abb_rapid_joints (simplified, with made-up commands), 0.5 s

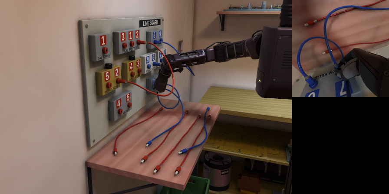R joints 62 61 -72 82 49 -69 -78, 544 -462 145, 39 -81 -43, 8 49 -87, 4, tips 14 27 104, 13 51 105, 6 37 56, -8 34 50, -18 34 45. Torso joints 821. Base. Camera 298 962 547, 21 -93 -30, -98 -22 0
MoveAbsJ [61.6,61.2,-72.0,81.7,48.6,-69.1,-78.0], v10, fine, tool0;
g_MoveTo 4.1;
Set_thumb [13.9,27.4,104.1];
Set_index [13.1,51.2,105.2];
Set_middle [5.5,37.0,56.1];
Set_ring [-8.3,34.3,49.9];
Set_little [-17.7,33.8,45.3];
Set_torso [820.8];
Set_base [0.0,0.0,0.0];

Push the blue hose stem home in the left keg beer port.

MoveAbsJ [59.9,64.4,-72.0,87.2,48.1,-69.4,-75.2], v50, fine, tool0;
g_MoveTo 8.8;
Set_thumb [12.5,24.2,104.2];
Set_index [12.4,54.2,105.5];
Set_middle [5.6,36.7,60.5];
Set_ring [-8.3,34.0,55.4];
Set_little [-17.3,32.6,49.4];
Set_base [-0.1,0.0,0.0];
